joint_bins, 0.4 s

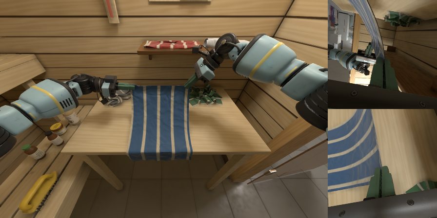R joints 127 25 -87 56 -61 75 -63, 683 -114 996, 10 58 -81, 99 -1 12, 2. L joints 110 38 -81 60 -18 59 90, 683 154 988, 18 -97 -17, 98 17 5, 2. Torso joints 355. Base. Head 0 42. Camera 215 0 1263, 74 0 -67, 0 -100 0

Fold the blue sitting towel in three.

122 149 116 176 108 83 136 0 113 127 135 128 123 126 90 0 128 128 128 128 128 128
